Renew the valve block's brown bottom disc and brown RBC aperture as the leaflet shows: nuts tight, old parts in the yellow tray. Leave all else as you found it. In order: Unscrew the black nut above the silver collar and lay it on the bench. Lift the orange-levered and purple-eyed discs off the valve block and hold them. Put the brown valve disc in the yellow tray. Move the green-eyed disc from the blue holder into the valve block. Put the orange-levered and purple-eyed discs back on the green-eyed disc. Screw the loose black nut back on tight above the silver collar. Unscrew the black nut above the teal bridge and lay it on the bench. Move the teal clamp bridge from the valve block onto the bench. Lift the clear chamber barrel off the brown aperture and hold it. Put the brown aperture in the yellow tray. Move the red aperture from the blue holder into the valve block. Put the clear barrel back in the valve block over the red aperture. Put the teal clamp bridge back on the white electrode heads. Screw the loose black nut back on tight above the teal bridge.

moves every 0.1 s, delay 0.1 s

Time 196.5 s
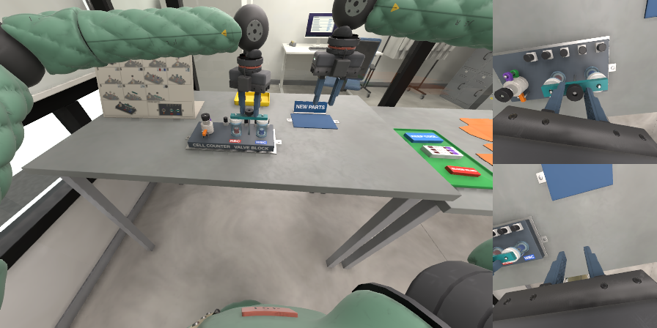C544 R561553367500600500600500492034e670511307 L505563372500600500597500476037e385510332

L499498499500448499500
L499499498500448500500e505485497
L499499499500447500500
L500498499500448500500
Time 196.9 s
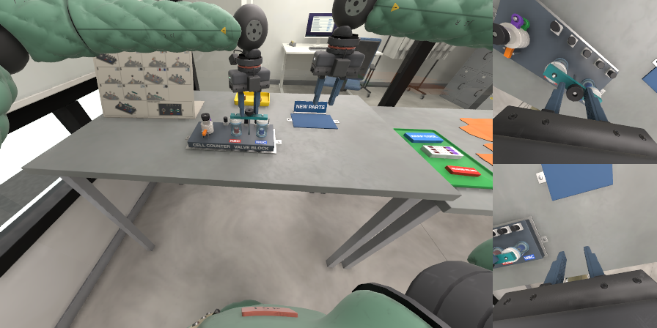C544 R561552367500600500600500492034e671511307 L505563372500600500590500543037e386505330

L499498499500449500500e506484496
L499498499501448500500
L499498498500448500500
L500499498500447499500e509483495
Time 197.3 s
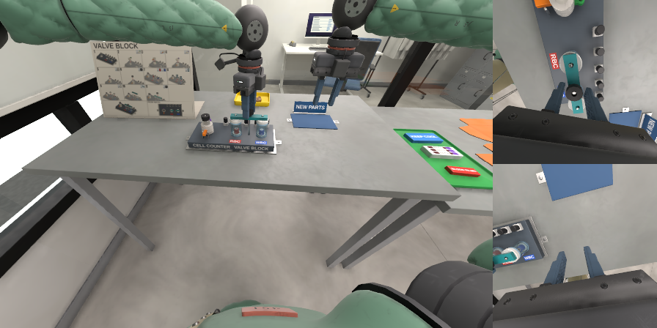C544 R561553367500600500600500492034e670511307 L505564372500600500534500594037e387497327

L499499499500448500500
L499498499500448500500
L500498499500448500500e512480494
L499498499500449500500
